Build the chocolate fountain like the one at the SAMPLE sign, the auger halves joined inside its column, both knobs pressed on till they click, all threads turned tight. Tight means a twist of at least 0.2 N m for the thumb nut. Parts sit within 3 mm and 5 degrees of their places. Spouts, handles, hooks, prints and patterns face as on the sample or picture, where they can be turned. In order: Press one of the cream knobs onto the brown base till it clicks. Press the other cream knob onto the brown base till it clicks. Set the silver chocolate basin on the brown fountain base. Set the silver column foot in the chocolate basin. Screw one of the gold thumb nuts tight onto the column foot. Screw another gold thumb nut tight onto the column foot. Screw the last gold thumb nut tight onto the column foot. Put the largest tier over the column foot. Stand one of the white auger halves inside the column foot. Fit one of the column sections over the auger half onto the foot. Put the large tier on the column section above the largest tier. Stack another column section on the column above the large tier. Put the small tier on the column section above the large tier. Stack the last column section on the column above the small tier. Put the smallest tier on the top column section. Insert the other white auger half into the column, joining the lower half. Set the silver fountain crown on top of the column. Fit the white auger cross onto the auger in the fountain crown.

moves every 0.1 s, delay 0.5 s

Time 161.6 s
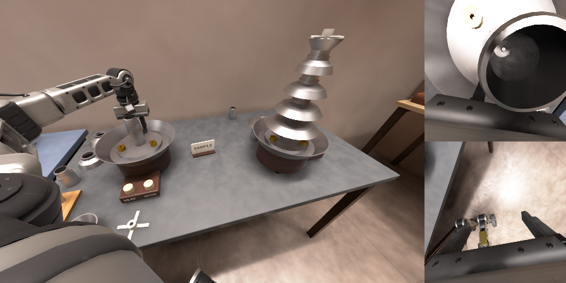C538 R611556264500600500586500449110e620513193 L424586374500600501403500474029e396535307 E531538

L498500501500483500500
L499500500500468500500
L500500500500461500500
L500500500500463500500
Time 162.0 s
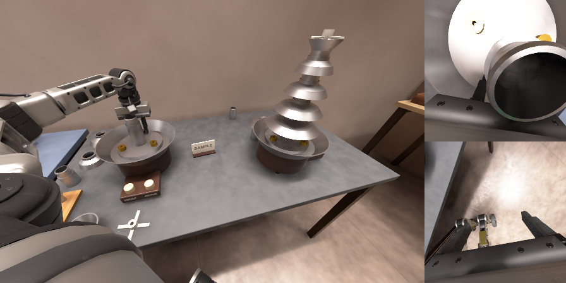C538 R611556264500600500586500448110e620513193 L424586376499600500403499474029e398537310 E531538

L500500500500477500500
hold
hold
L500500500500500500471
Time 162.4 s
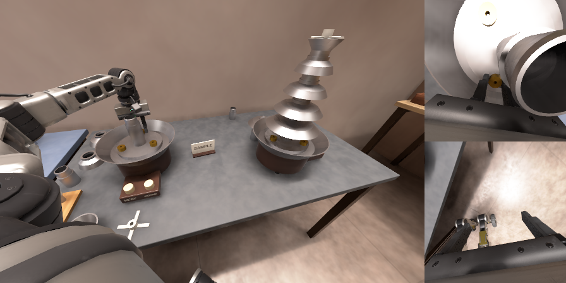C538 R611556264500600500586500449110e620513193 L424586377500600500417500444029e398537309 E531538

hold
hold
hold
hold
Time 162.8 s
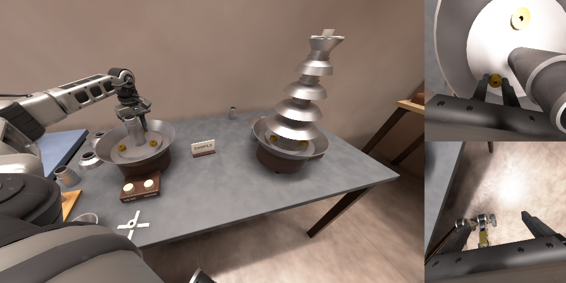C538 R611556264500600500586500448110e620513193 L424586377500600500436500423029e398537309 E531538

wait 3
L499500499
hold
hold
L499500499500514500500
L499500499500529500500
L499500499500534500500
L499500499500533500500
